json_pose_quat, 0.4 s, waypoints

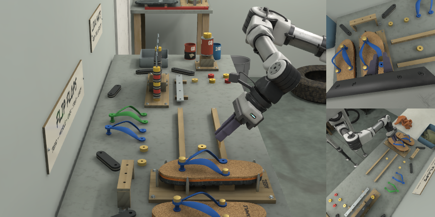R 742 241 136, 68 -6 -73, -9 -100 0, 13. Camera 975 1448 711, -6 -92 -38, -100 7 0
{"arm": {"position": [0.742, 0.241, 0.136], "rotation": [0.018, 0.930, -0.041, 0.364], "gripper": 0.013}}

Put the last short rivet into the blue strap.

{"arm": {"position": [0.737, 0.248, 0.125], "rotation": [0.017, 0.933, -0.040, 0.357], "gripper": 0.000}}
